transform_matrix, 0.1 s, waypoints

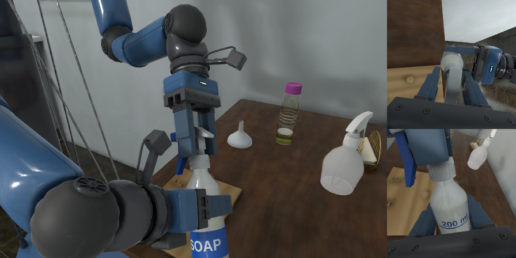R 590 -87 140, 21 83 -52, 90 5 44, 56. L 553 -50 216, 39 -47 -79, -26 -88 40, 44. Base. Camera 721 -364 444, -44 77 -47, 87 49 0
right matrix: -0.385 0.899 0.209 0.590 0.563 0.049 0.825 -0.087 0.732 0.435 -0.525 0.140; gripper: 0.056
left matrix: 0.883 -0.263 0.389 0.553 -0.053 -0.879 -0.474 -0.050 0.467 0.398 -0.790 0.216; gripper: 0.044
base: 0.000 0.000 0.000

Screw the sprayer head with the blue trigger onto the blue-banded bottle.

right matrix: -0.379 0.900 0.216 0.590 0.564 0.039 0.825 -0.087 0.734 0.434 -0.522 0.140; gripper: 0.048
left matrix: 0.883 -0.262 0.390 0.539 -0.051 -0.879 -0.475 -0.035 0.467 0.399 -0.789 0.240
